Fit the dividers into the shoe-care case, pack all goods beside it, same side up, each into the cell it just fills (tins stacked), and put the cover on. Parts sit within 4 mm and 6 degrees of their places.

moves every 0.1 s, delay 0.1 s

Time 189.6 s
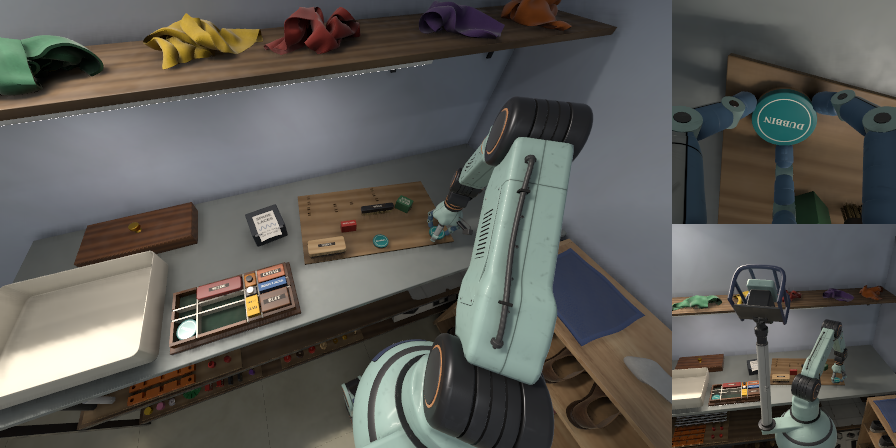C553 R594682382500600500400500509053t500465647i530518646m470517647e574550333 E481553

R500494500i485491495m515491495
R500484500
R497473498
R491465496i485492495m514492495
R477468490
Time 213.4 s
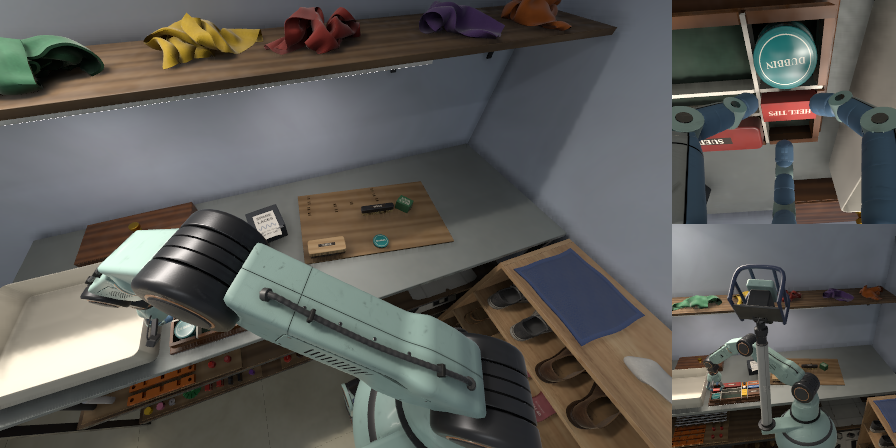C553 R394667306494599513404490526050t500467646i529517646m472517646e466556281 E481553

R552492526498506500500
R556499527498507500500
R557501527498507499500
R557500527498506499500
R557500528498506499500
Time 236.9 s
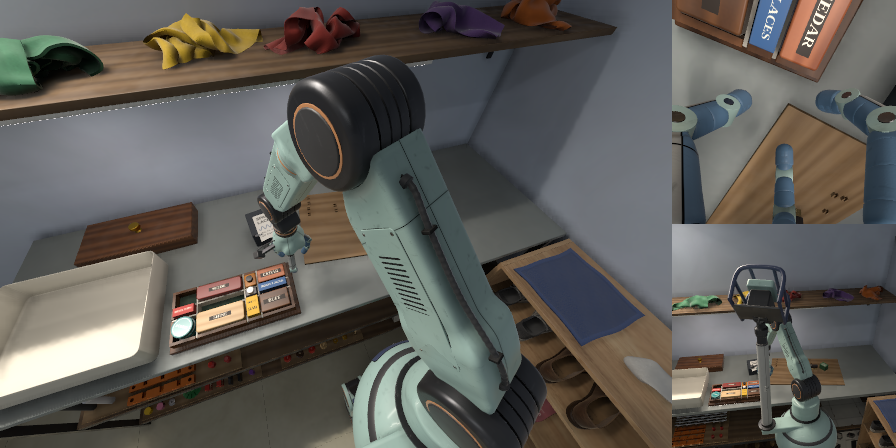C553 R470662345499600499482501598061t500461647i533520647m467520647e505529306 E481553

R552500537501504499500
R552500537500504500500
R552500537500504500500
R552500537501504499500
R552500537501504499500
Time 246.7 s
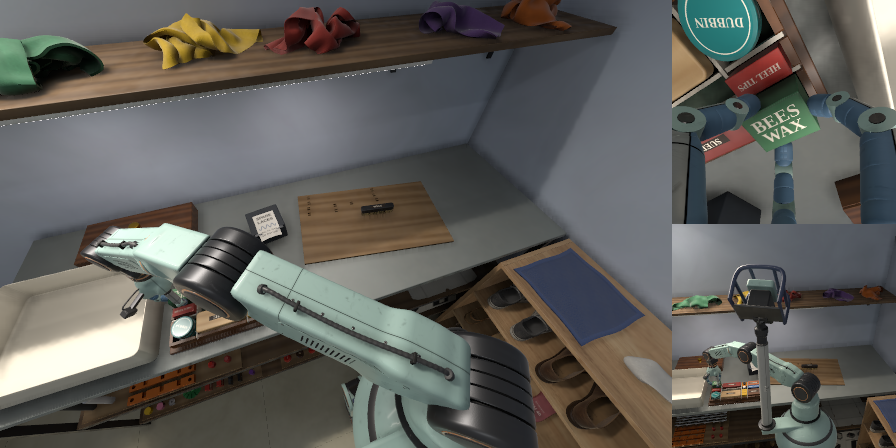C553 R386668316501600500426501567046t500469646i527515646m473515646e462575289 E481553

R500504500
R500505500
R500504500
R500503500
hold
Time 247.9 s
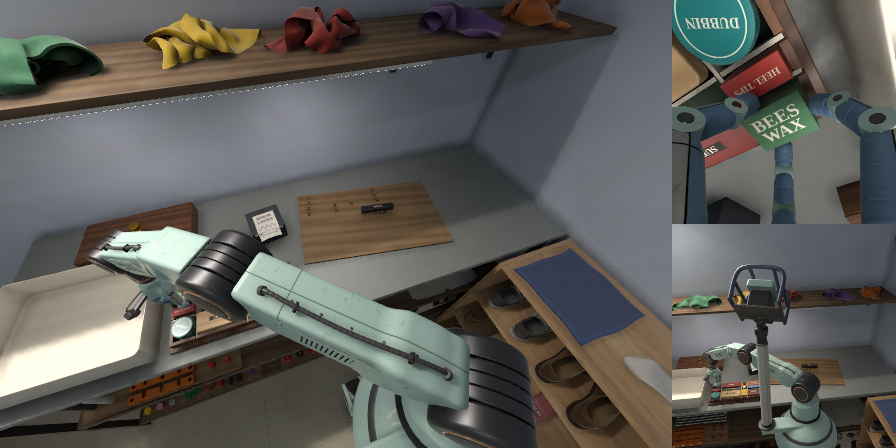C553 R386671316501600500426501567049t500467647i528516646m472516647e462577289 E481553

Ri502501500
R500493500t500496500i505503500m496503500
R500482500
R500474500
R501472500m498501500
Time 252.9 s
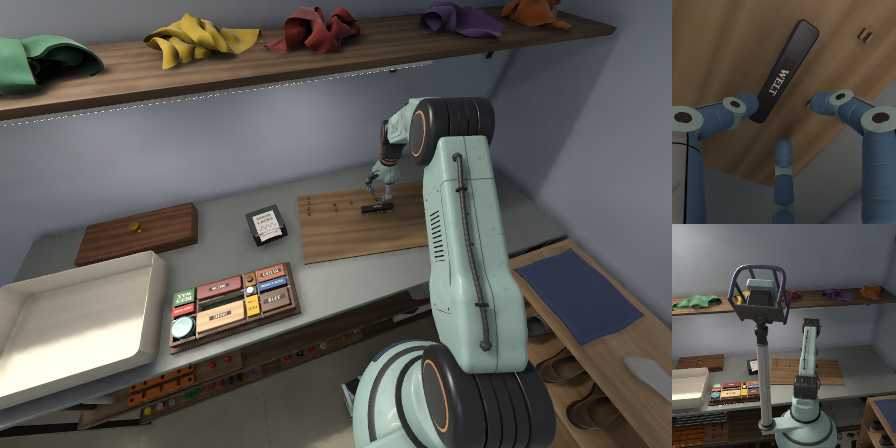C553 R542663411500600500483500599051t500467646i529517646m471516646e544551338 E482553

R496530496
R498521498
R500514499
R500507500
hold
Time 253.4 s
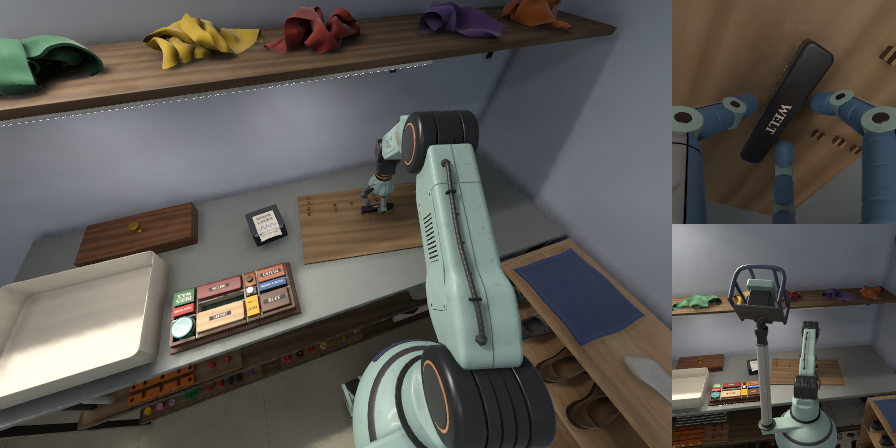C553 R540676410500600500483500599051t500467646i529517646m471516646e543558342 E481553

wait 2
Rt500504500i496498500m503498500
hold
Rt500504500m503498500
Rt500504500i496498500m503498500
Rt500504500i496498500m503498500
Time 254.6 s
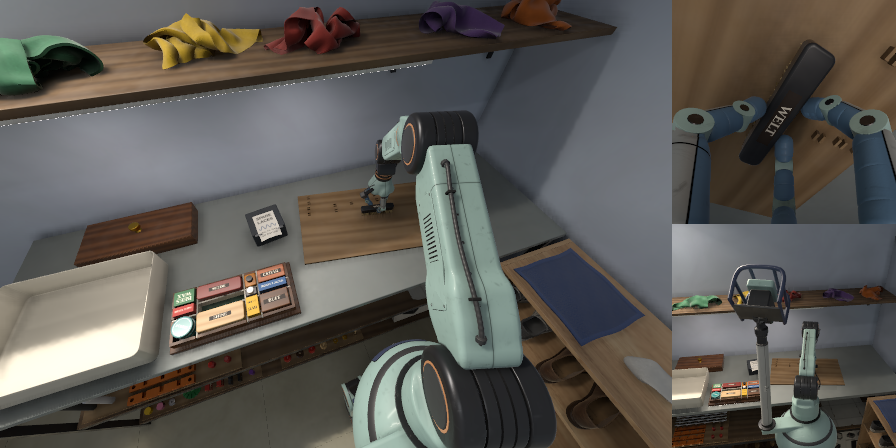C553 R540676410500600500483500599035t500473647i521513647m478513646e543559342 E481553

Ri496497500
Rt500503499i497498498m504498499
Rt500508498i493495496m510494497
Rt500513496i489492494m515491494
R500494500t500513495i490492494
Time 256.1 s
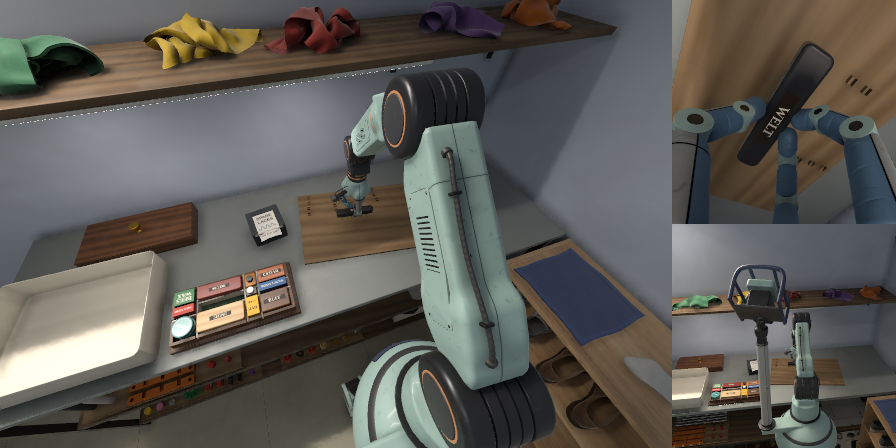C553 R513660390501600501480499598020t500474646i509510643m489510643e530539328 E482553

R449500463
R449500463500498501500
R450501463i497491496m503493497
R451500463499498501500
R449500463
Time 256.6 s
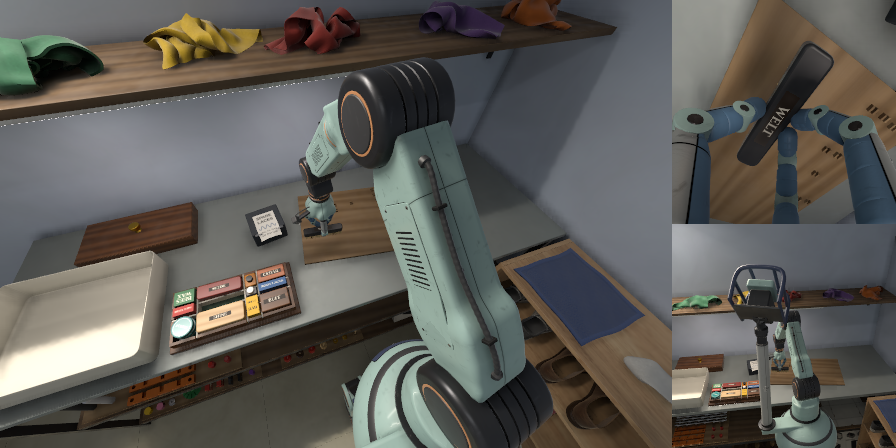C553 R485660369501600501477499597020t500474646i509510643m489510643e516533318 E482553

R450500463499498500500
R450500463
R450500463499498501500i497490497m502492497
R450500463
R450500463500498501500
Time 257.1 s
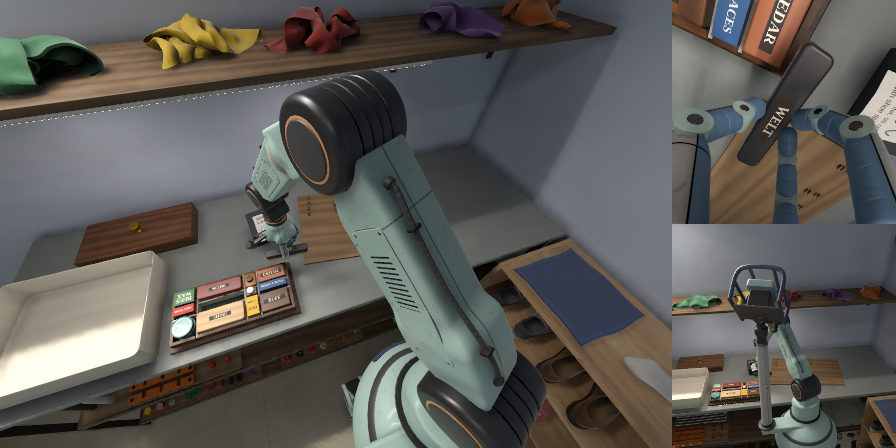C553 R458660349501600500474500597020t500474646i509510643m489510643e502533308 E482553

R449500463
R450500463499498500500
R450500463499498500500i498489497
R451500464500498501500
R453500465
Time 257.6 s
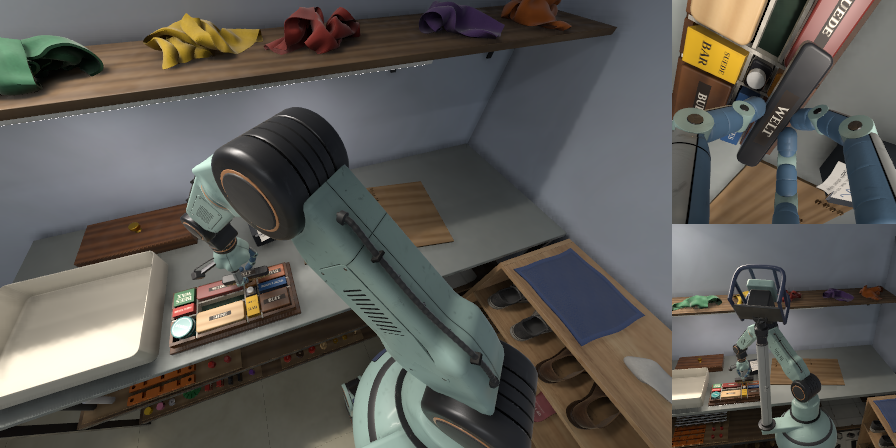C553 R430660328501600500471500596020t500474647i509510643m489510643e487538298 E481553

R458500469499499501500i495492496m504494497
R471500478499499501500
R483500487
R493500495
hold
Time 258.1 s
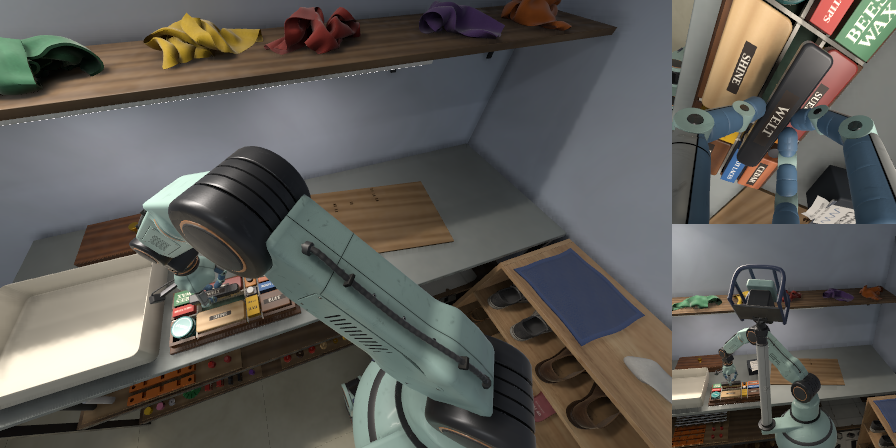C553 R414660316500600500469500595020t500474647i509510643m490510643e478544290 E482553

hold
hold
hold
R500505503495499499500
R499511504491498498500
R499516504493498498500
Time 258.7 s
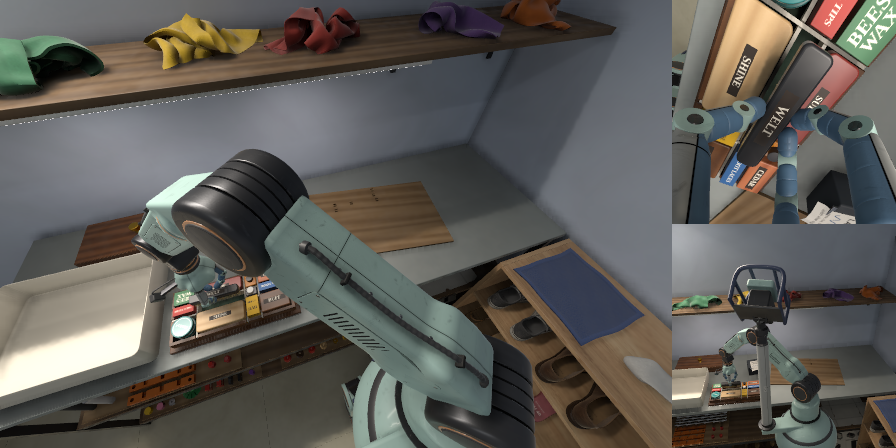C553 R414662316501600495468505595020t500474647i509510643m490510643e477545292 E481553

R500517502
R500511500499500500500
hold
hold
hold
R500500499
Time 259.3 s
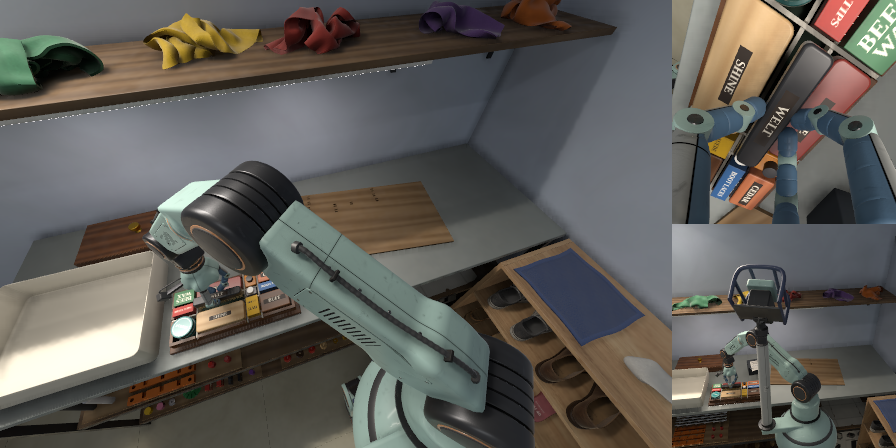C553 R413667317502599490467510594020t500474647i509510643m490510643e475551295 E481553

R499501498500500498500
R498502499
R499503500
R500504501
R500504500
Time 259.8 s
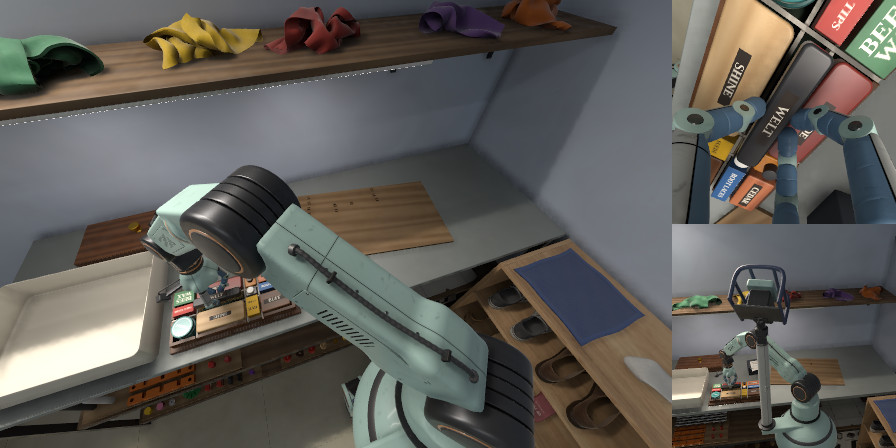C553 R413668316504599490467511594020t500474647i509510643m490510643e474553294 E482553

R500504499
R500504499
R500503500
hold
hold
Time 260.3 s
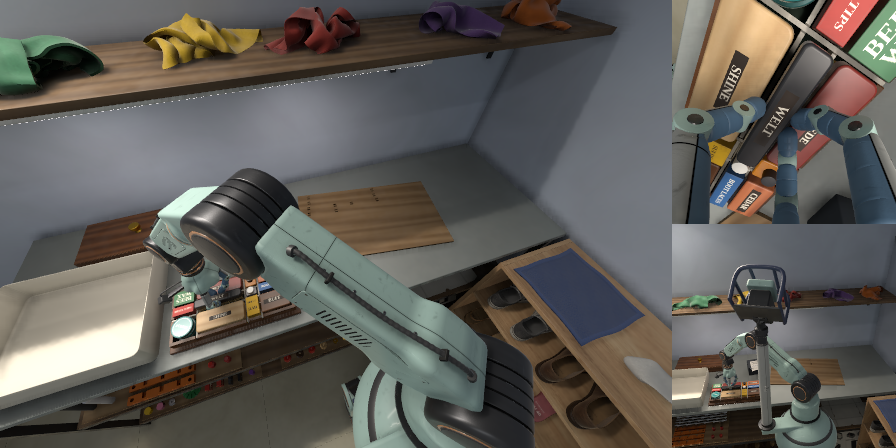C553 R413670316504599490467511594020t500474647i509510643m490510643e473554295 E481553

hold
Rt500507498i498495498m502497499
Rt500501500i499500500m501500500
Rt500498500i502501500m498501500
Rt500496499i504502500m496502500
Rt500495499i512504501m491503501
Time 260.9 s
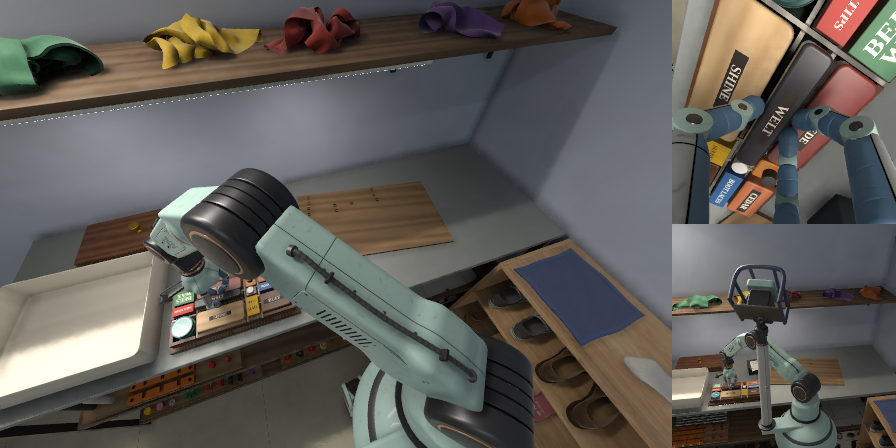C553 R413670316504599490467511594023t500472647i509511644m489511643e473554295 E481553

Ri513504502m489503503
Rt500501500i511503502m490502503
hold
R500494500t500499500i507502501m493503501
R500482500
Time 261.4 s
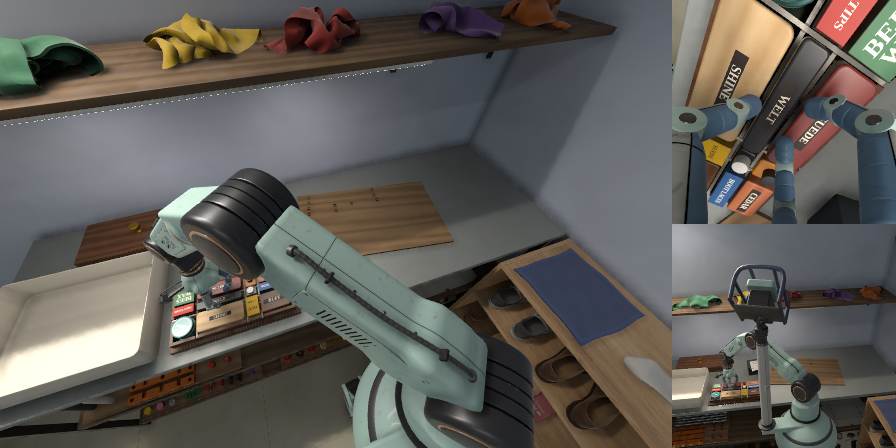C553 R413670316504599490467511594041t500470646i524515646m476514646e473554295 E481553

R500473500i504501501
R500471500
R500478499
R500491500
R500498500
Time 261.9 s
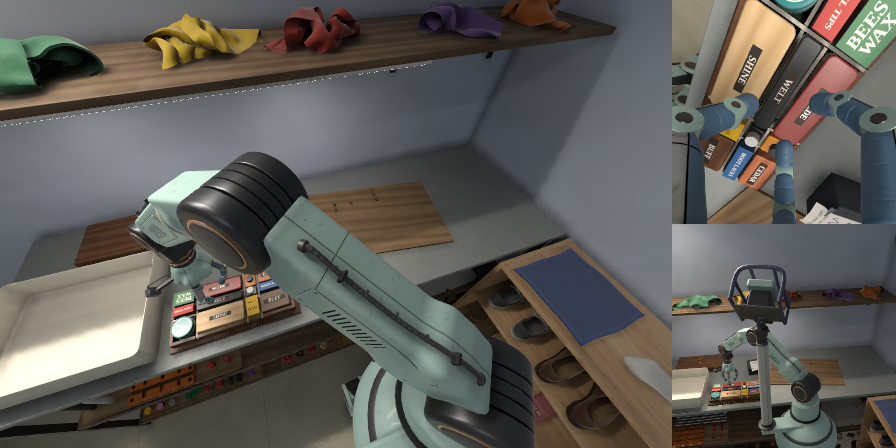C553 R413658316504599490467510594049t500467646i528516647m472517646e476547293 E481553

hold
hold
R494505495501500498500
R488510489502500496500
R483514484504500495500
R481515481504500495500
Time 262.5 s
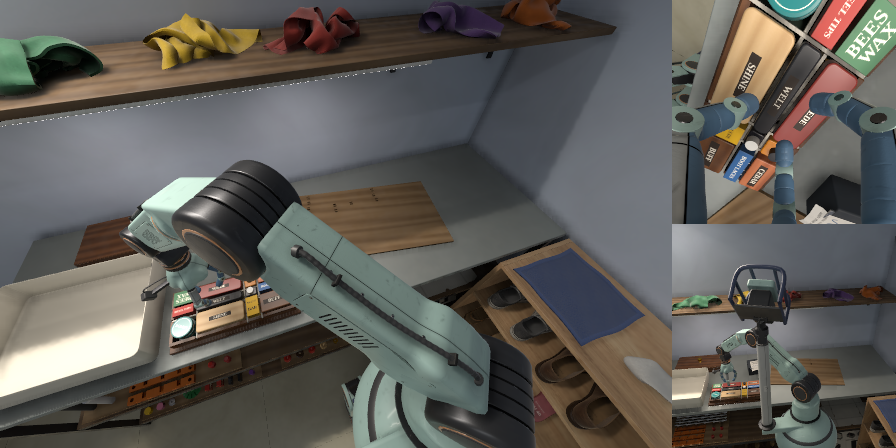C553 R411660314507599492468510594049t500467646i528517647m472517646e474550291 E481553

R484515483503500496500
R488513489503500497500
R494512494
R498511498
R502507501
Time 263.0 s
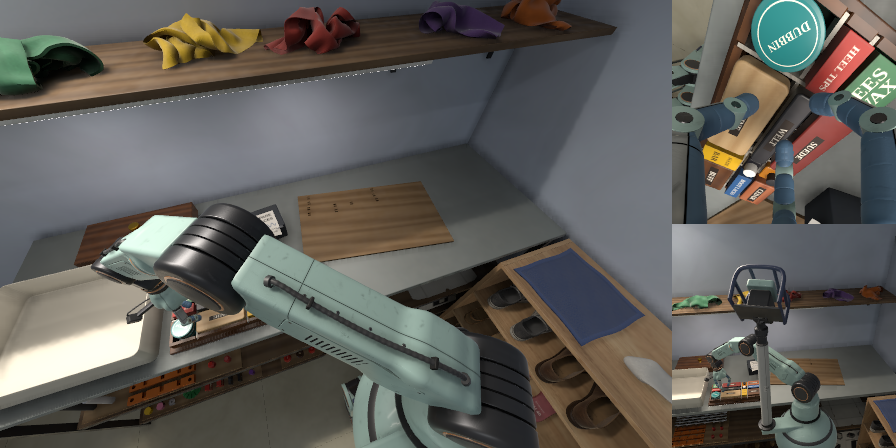C553 R404667307514599498468507595050t500467646i528516647m472517646e466560286 E481553

R504503501
R506501502
R506500502
R505496502
R504490502
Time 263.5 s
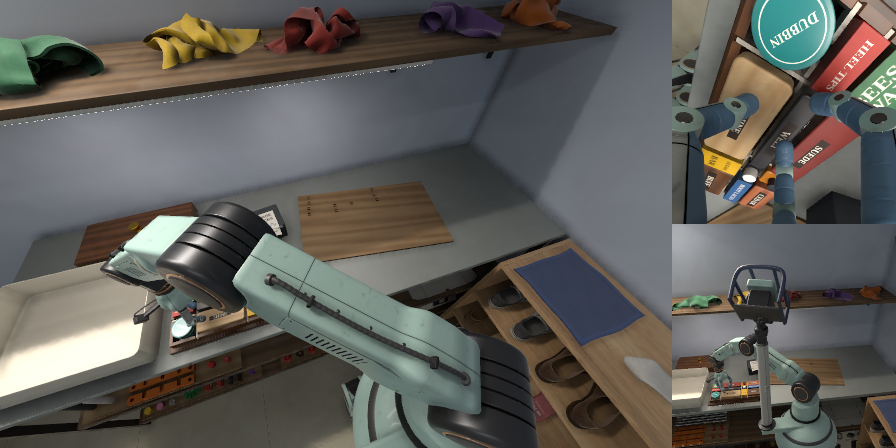C553 R406669307514599498468507595050t500467646i528516647m472517646e467560287 E481553

R505483505498500503500
R507479508496500505500
R508478510495500506500
R508482509495500506500
R504490506
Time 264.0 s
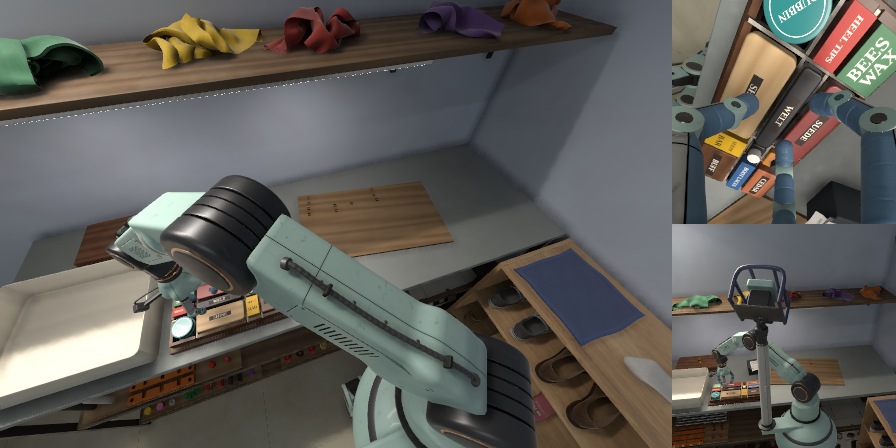C553 R409660310507599493468509594050t500467646i528516647m472517646e473551289 E481553

R501497502
hold
hold
R505500509501499500500i499500500
R512499519501497501500t500503500i495497499m504497499
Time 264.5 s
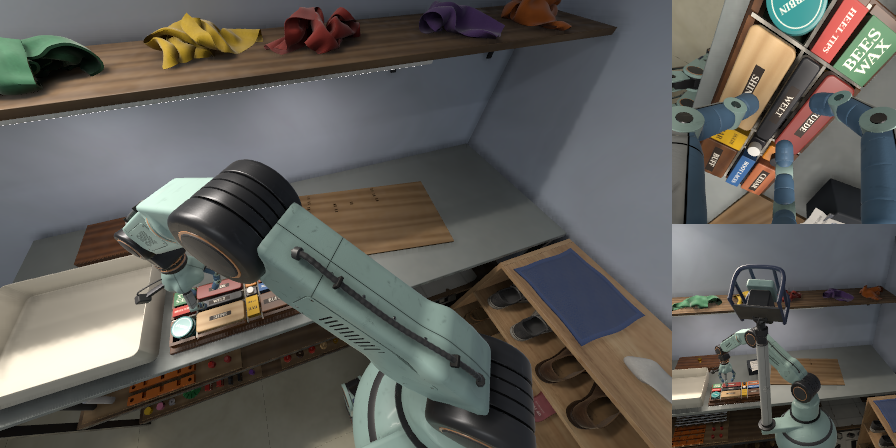C553 R410658312504599490467511594050t500467646i528516647m472517646e475548291 E482553

R520498533502494502500i498498500m502498500
R526498544504492502500t500504499i495497498m505497499
R530498549504491501500t500499500i500500501m499500500
R531498550504490501500t500500501i501501501m500500501
R532498551505490502500m499501501
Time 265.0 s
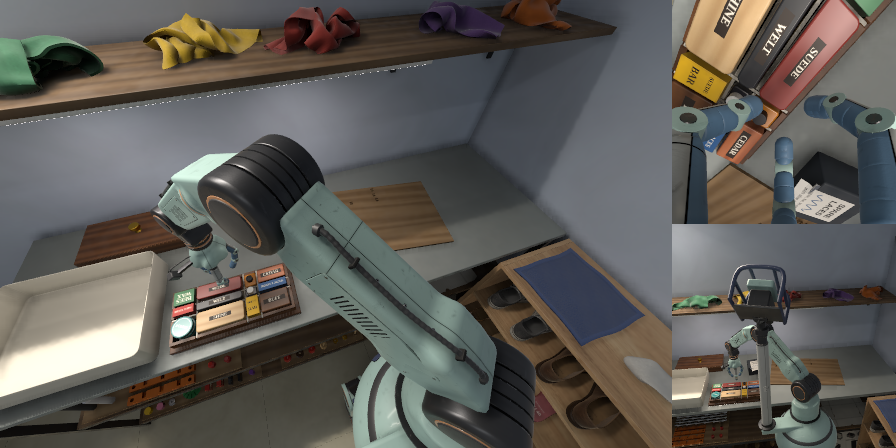C553 R421657331502600495456505590041t500471646i524514646m475514646e482545299 E481553

R531498551505491502500
R531498551505491501500
R531498551505490500500
R531497551505490501500
R532498552505491501500
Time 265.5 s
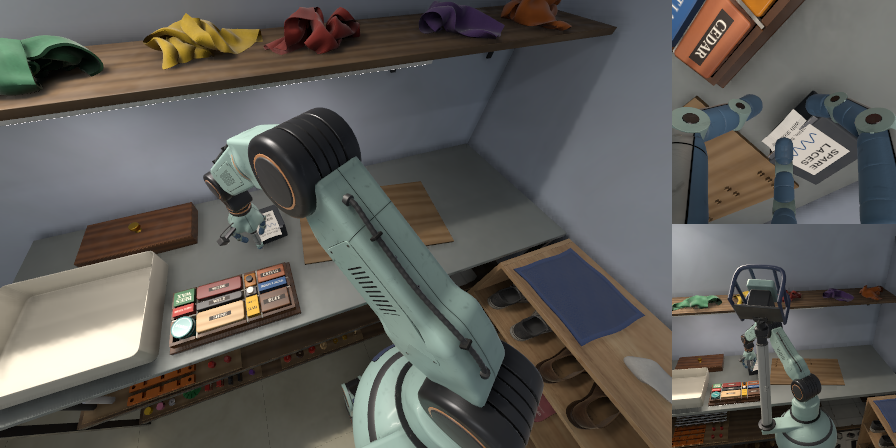C553 R438656359500600503440497580044t500470647i526515647m474515647e492543310 E481553

R532498551505491500500
R531498551505491500500
R531498551505491500500
R532498552506490500500
R531498551506490500500
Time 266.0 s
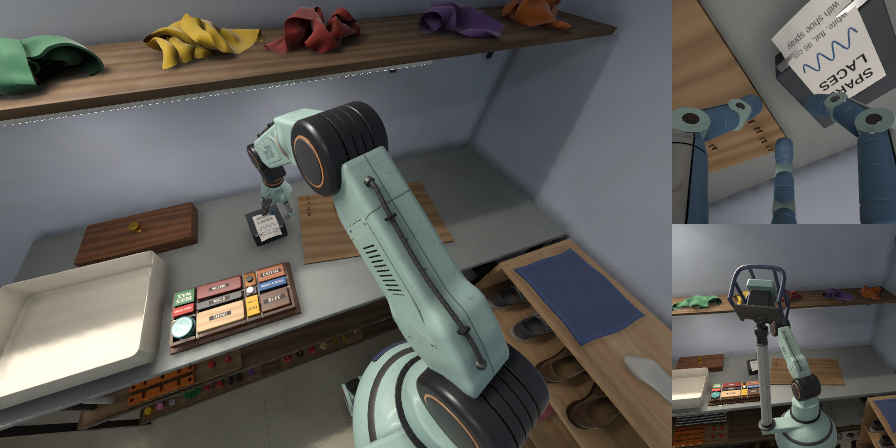C553 R455655388497599511427490568044t500470647i526515647m474515647e502547322 E482553

R531498551506491500500
R531498550505491500500
R531497551505491500500
R531498550506491499500
R529498546506491499500
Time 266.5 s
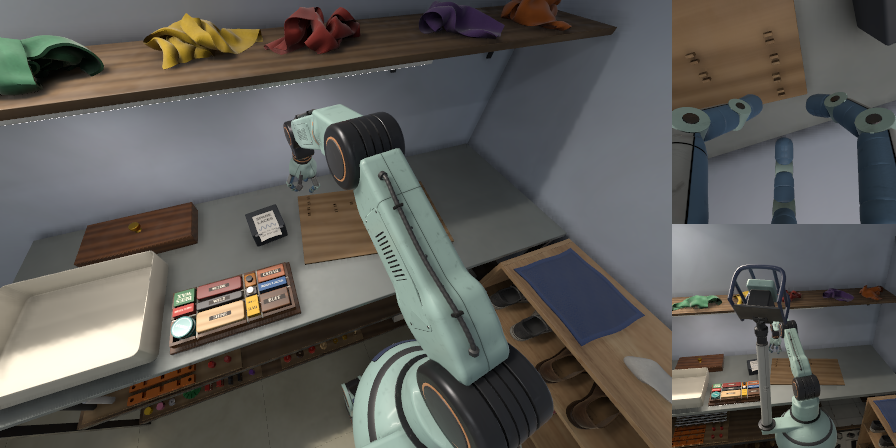C553 R472654417493598519416484552044t500470647i526515647m474515647e511557333 E482553

R521499535504494500500
R514499523503496500500
R507499512
hold
hold
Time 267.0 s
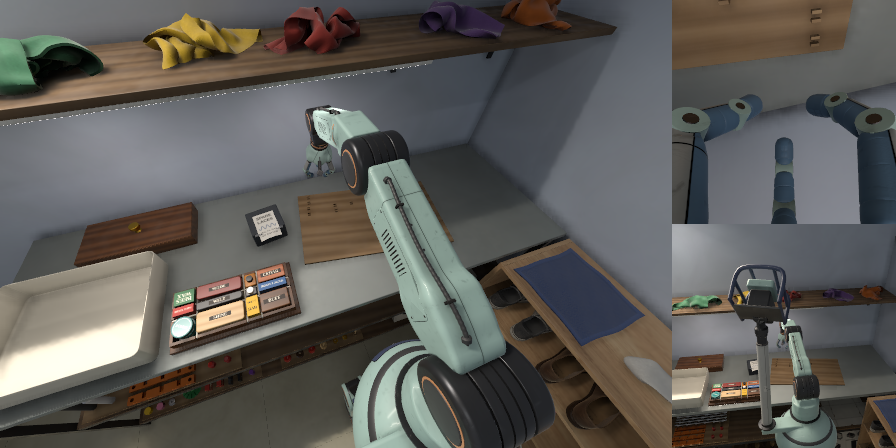C553 R483653434492597524411482542044t500470647i526515647m474515647e517568340 E481553

hold
hold
B500502500
B500504500
B500506500
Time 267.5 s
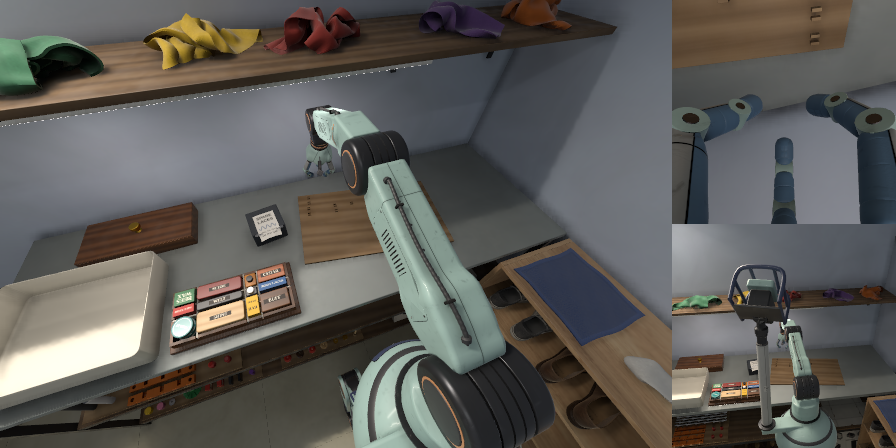C553 R482653434492597525411482542044t500470647i526515647m474515647e517568340 E481553

B500508500
B500510500
B500513500
B500514500
B500516500
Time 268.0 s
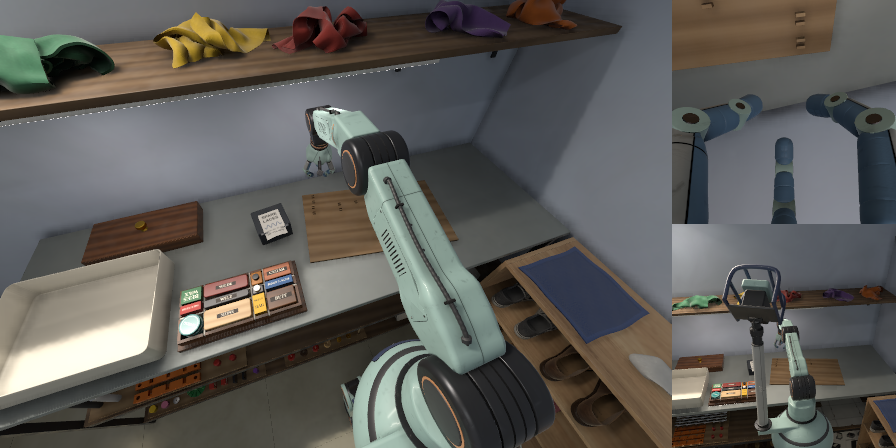C553 R482653434492597525411482542044t500470647i526515647m474515647e518568340 E481553

B500518500
B500520500
B500522500
B500523500
B500524500
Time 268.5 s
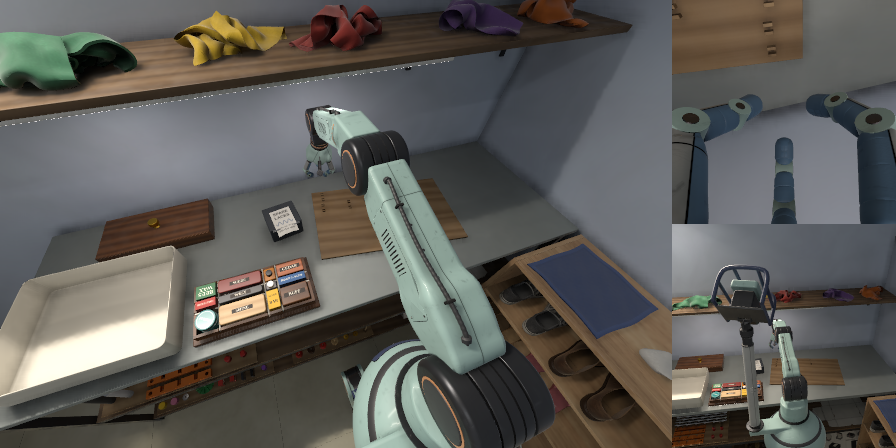C553 R483653434492597525411482542044t500470647i526515647m474515647e518568340 E481553

B500527500
B500529500
B500530500
B500531500
B500531500
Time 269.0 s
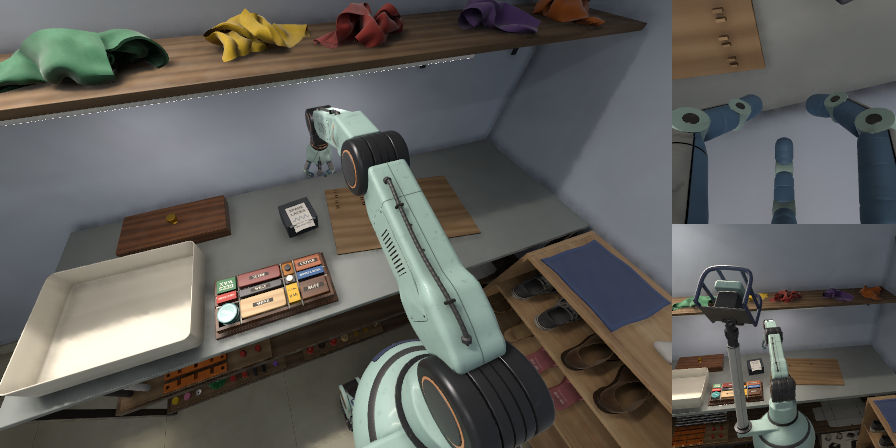C553 R483653434492597525411482542044t500470647i526515647m474515647e519568340 E481553

B500533500
B500534500
B500535500
B500537500
B500538500
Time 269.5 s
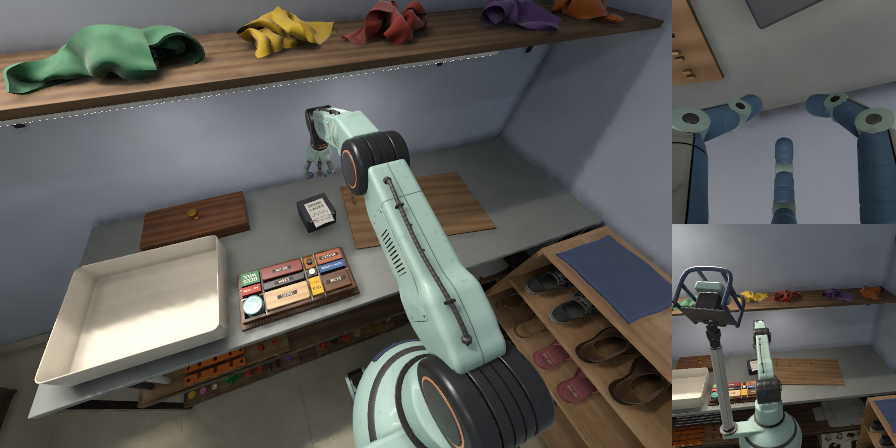C553 R482653434492597525411482542044t500470647i526515647m474515647e519568340 E481553

B500538500
B500538500
B500539500
B500539500
B500540500
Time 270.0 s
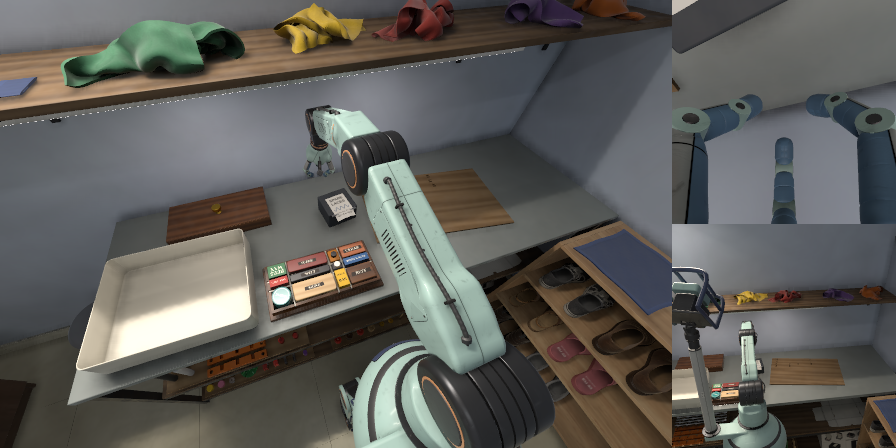C553 R482653434492597525411482542044t500470647i526515647m474515647e519568340 E481553

B500540501
B500540501
B500540500
B500540499
B500541500
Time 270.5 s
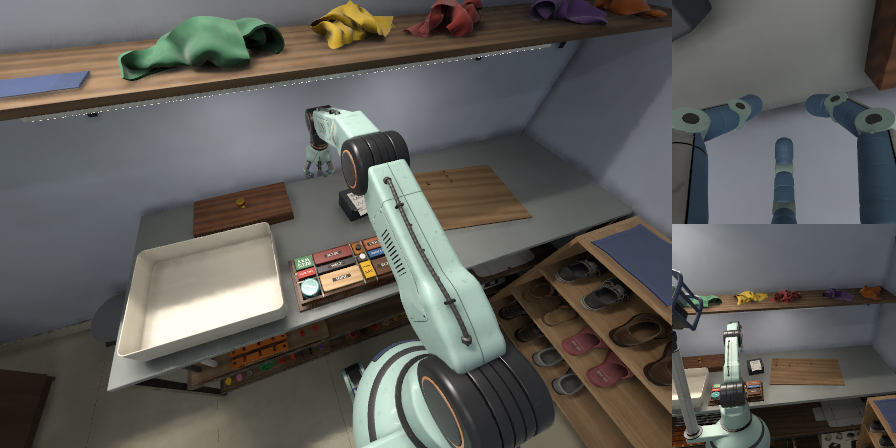C553 R483653434492597525411482542044t500470647i526515647m474515647e519568340 E481553

B499540500
B499539500
B500538500
B500538500
B500537500
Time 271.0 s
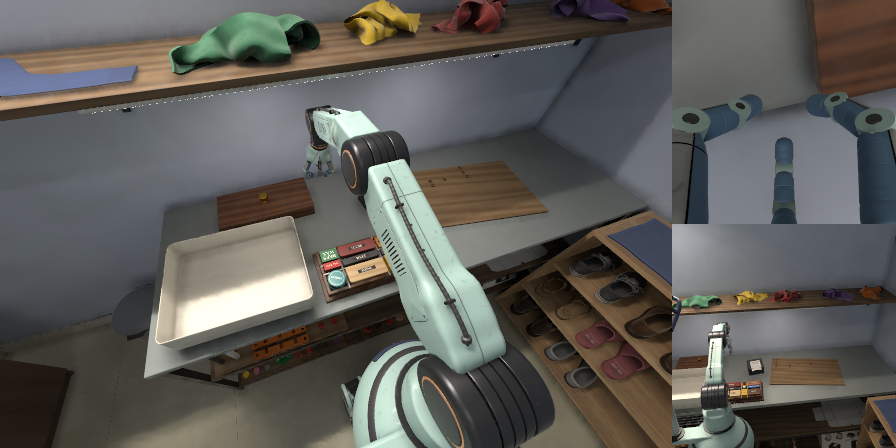C553 R482653434492597525411482542044t500470647i526515647m474515647e519568341 E481553

B500537500
B500535500
B500534500
B500534500
B500532500
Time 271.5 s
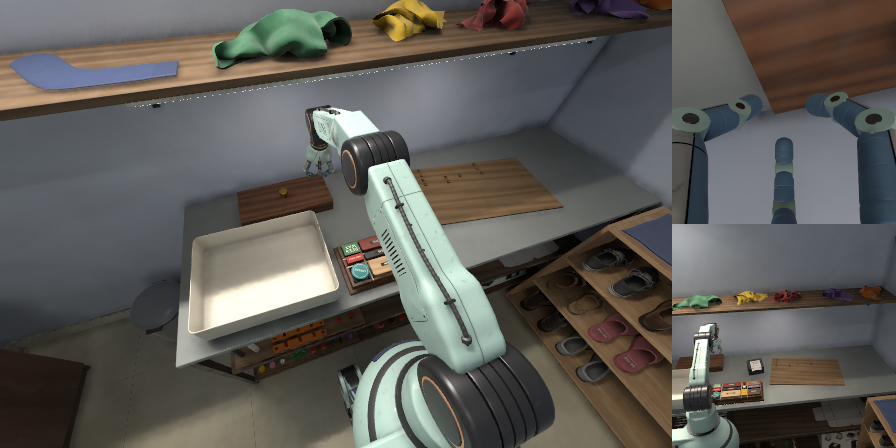C553 R482653434492597525411482542044t500470647i526515647m474515647e519568340 E481553

B500531500
B500529500
B500528500
B500526500
B500525500
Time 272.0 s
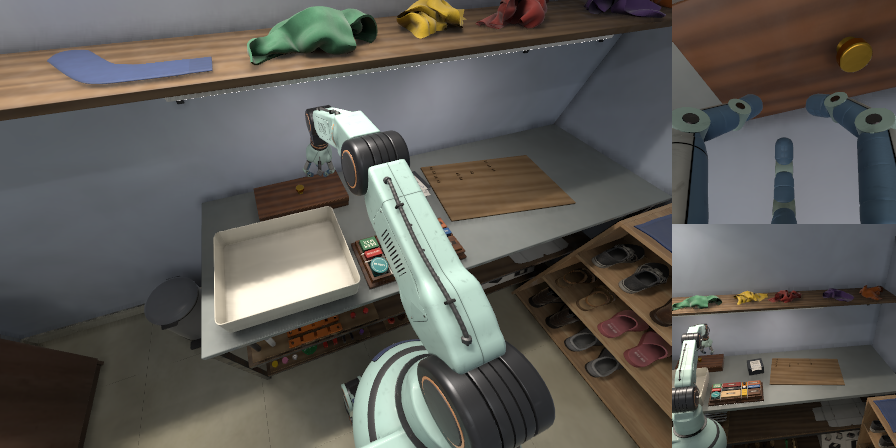C553 R483653434492597525411482542044t500470647i526515647m474515647e519568340 E481553

B500523500
B500522500
B500520500
B500518501
B500516501
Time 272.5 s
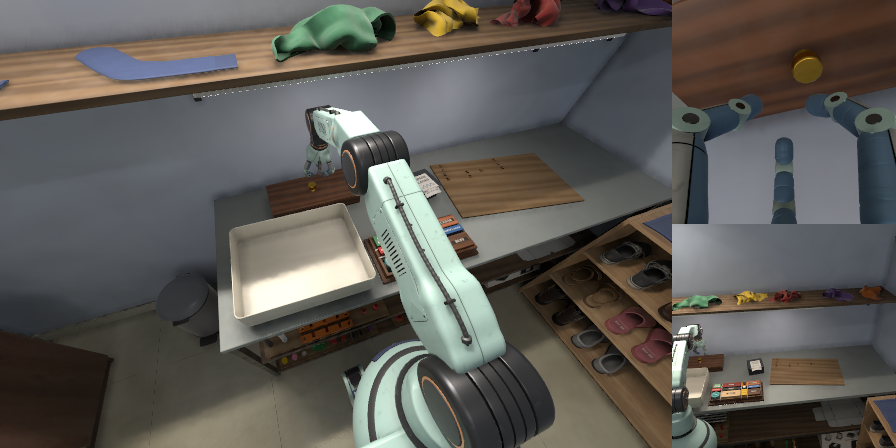C553 R483653434492597525411482542044t500470647i526515647m474515647e518568340 E482553

B500514500
B500512499
B500510500
B500508500
B500506500
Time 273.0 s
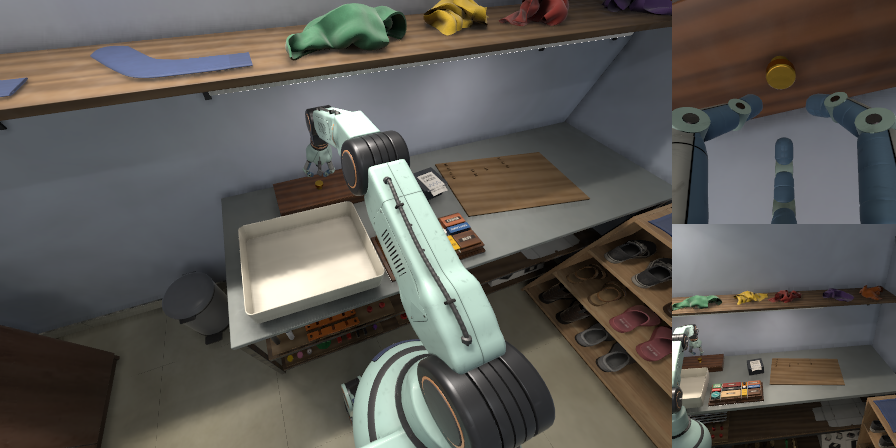C553 R483653434492597525411482542044t500470647i526515647m474515647e518568340 E482553

B500504500
hold
hold
hold
R502510499
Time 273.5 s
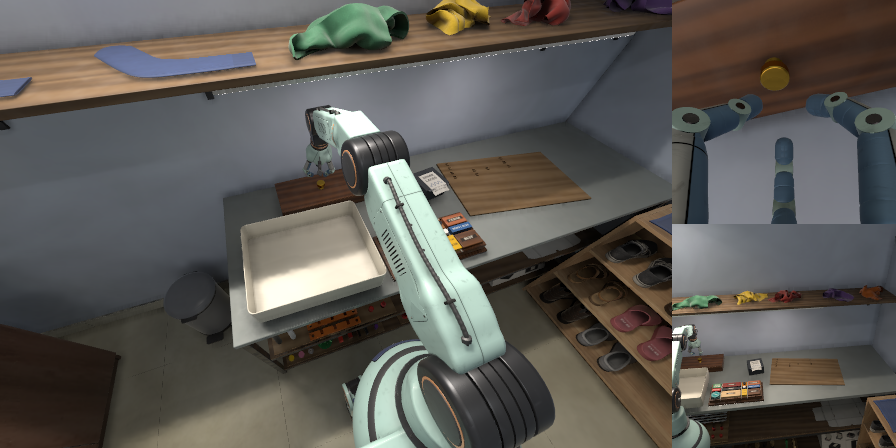C553 R483653434492597525411482542044t500470647i526515647m474515647e517568340 E482553

R503521497
R504529497
R504532498
R502528499
R500517500
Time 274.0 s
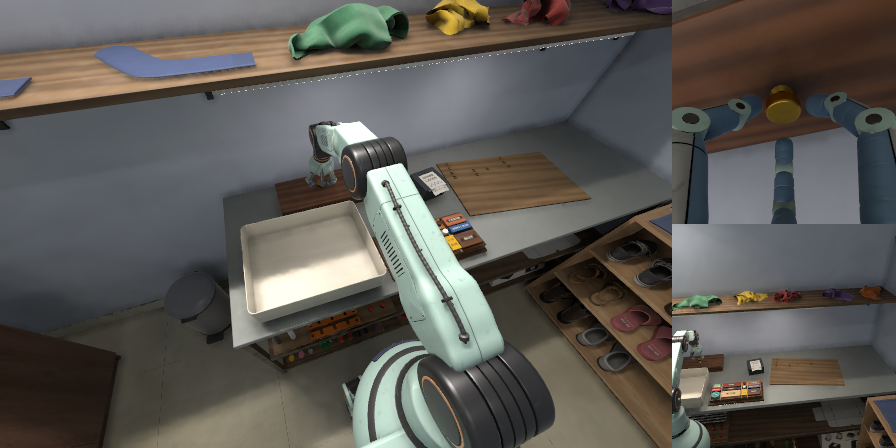C553 R484666432492597524411482542044t500470647i526515647m474515647e517572341 E481553

R500508500
hold
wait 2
Rt500506500i495497500m504497500
hold
Rt500506500i495497500m504497500
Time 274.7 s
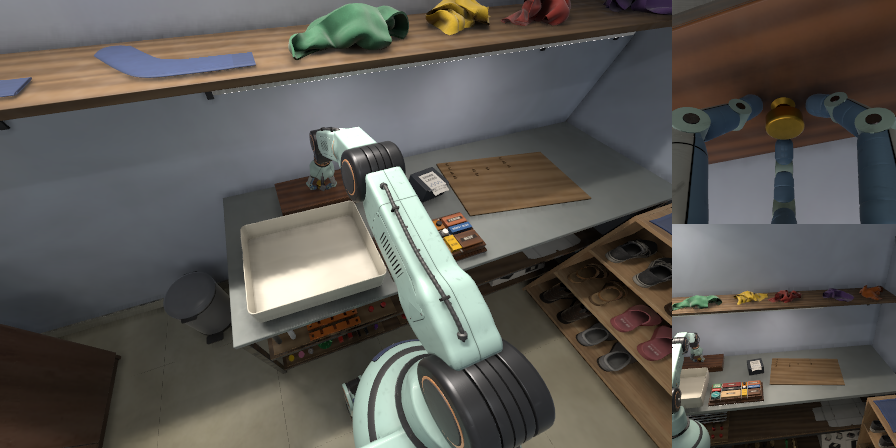C553 R484669432492597525411482542041t500472647i525515647m475515647e517574342 E481553

Rt500506500i495497500m505498500
Rt500506500i495497500m505498500
Rt500505498i494497498m505497498
Rt500514493i483490490m517490491
Rt500522488i473484482m527484483
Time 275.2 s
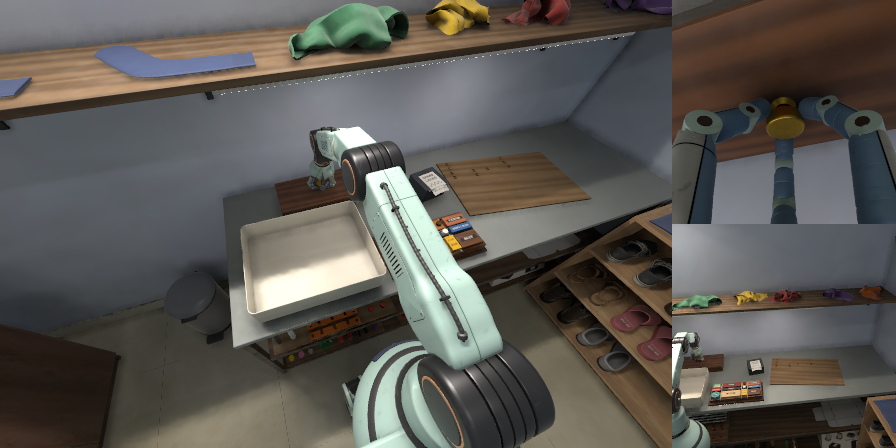C553 R484669432492597525411482542030t500478647i520512647m479512647e517574342 E481553

R500495500t500525486i470482479m530483480
R500484500i471483480
R500471500
R500459499t500523487
R501455499i472485481
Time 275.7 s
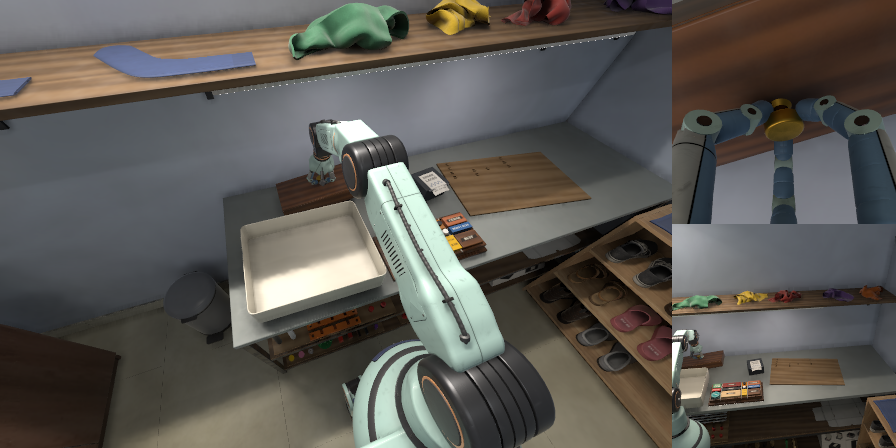C553 R484661432491597525411481542025t500481646i518509646m481511646e517571341 E481553

R501454499
R506458496t500519490i471486481
R515465490
R529476483
R542489474
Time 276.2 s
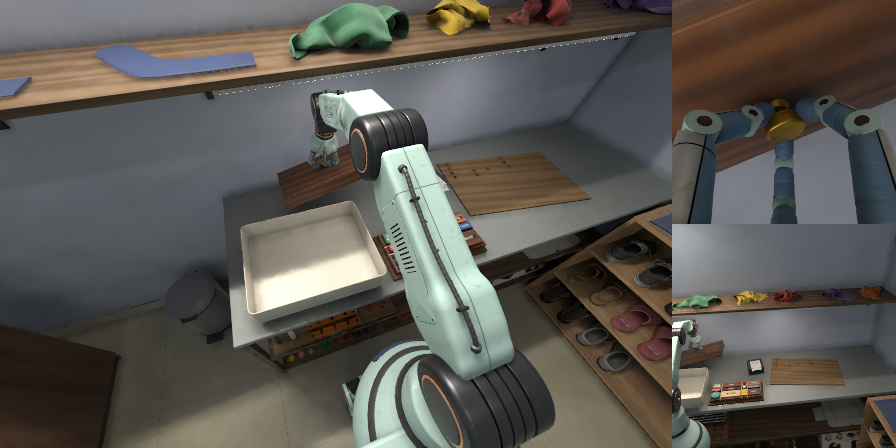C553 R489640430491596525411481542024t500483645i518509646m481511646e520556336 E481553

R551497468i470487481
R554500467499501499500
R553500467
R553500467
R553500467
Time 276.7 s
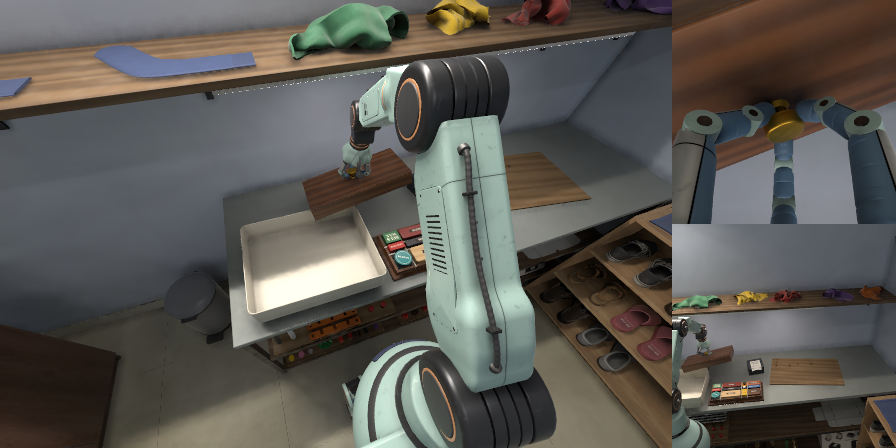C553 R516639413492597525411481542024t500483644i518510645m480511646e534534325 E481553

R553501467
R553501467
R552501468
R553501468i473485482m531486480
R553501467
